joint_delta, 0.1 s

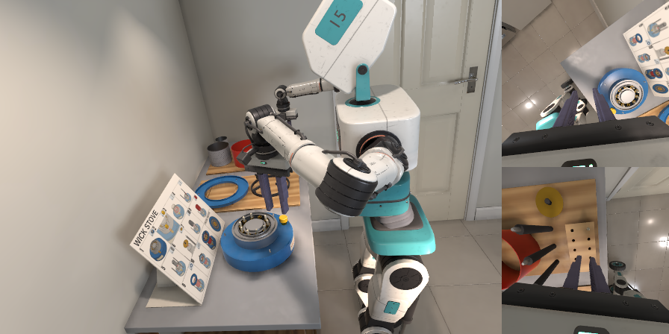R joints 107 85 -113 77 -87 85 -89, 386 -612 121, 0 1 -100, -98 18 0, 20. L joints 138 64 -111 123 120 -98 -55, 330 270 307, -1 -1 -100, 92 -38 0, 37. Torso joints 398. Base. Camera 182 1012 829, 23 -86 -45, -97 -17 -18

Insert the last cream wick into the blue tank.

R466482502382521475398500 B500500500
